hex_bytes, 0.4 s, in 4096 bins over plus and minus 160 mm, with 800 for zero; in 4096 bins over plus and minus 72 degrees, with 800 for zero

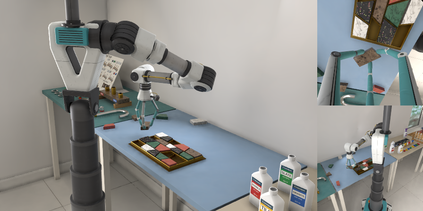R -66 683 1728, 0 100 1, -94 1 -34, 43, tips 0 -27 199, 24 15 199, -24 14 199. Base. Camera 752, 0 31 95, 100 0 0

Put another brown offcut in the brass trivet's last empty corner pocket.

A149B18247FE8035EED74800800800800800800800800800800800800
